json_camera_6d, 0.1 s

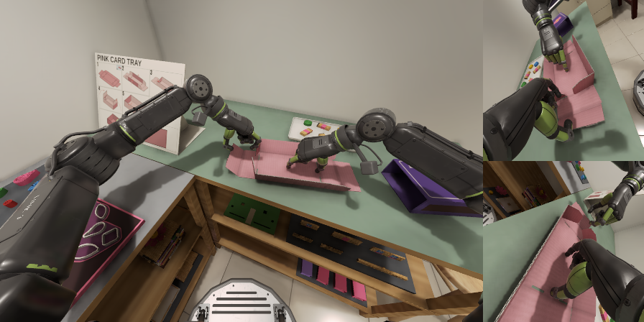R 204 25 529, 6 55 84, -98 -13 15, 52, tips 13 2 124, 12 94 124, 6 44 73, -10 41 65, -21 39 59. L 1 -38 536, 5 71 70, -100 3 4, 34, tips 16 -13 111, 15 -81 111, 6 -44 74, -10 -40 66, -22 -39 59. Base. Head 0 45. Camera 1205, 0 -71 -70
{"right": {"position": [0.204, 0.025, 0.529], "rotation": [-0.191, 0.827, -0.529, -0.980, -0.130, 0.151], "gripper": 0.052, "thumb": [0.013, 0.002, 0.124], "index": [0.012, 0.094, 0.124], "middle": [0.006, 0.044, 0.073], "ring": [-0.010, 0.041, 0.065], "little": [-0.021, 0.039, 0.059]}, "left": {"position": [0.001, -0.038, 0.536], "rotation": [-0.010, 0.706, -0.708, -0.999, 0.030, 0.043], "gripper": 0.034, "thumb": [0.016, -0.013, 0.111], "index": [0.015, -0.081, 0.111], "middle": [0.006, -0.044, 0.074], "ring": [-0.010, -0.040, 0.066], "little": [-0.022, -0.039, 0.059]}, "base": [0.000, 0.000, 0.000], "head": [0.000, 0.784]}

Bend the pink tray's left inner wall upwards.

{"right": {"position": [0.207, 0.039, 0.541], "rotation": [-0.186, 0.817, -0.546, -0.978, -0.098, 0.186], "gripper": 0.053, "thumb": [0.015, 0.000, 0.124], "index": [0.015, 0.093, 0.125], "middle": [0.006, 0.044, 0.073], "ring": [-0.010, 0.041, 0.064], "little": [-0.021, 0.039, 0.059]}, "left": {"position": [-0.020, -0.031, 0.551], "rotation": [-0.009, 0.705, -0.709, -0.999, 0.030, 0.043], "gripper": 0.034, "thumb": [0.016, -0.013, 0.110], "index": [0.015, -0.081, 0.111], "middle": [0.006, -0.044, 0.074], "ring": [-0.010, -0.040, 0.065], "little": [-0.021, -0.039, 0.059]}, "base": [0.000, 0.000, 0.000], "head": [0.000, 0.784]}
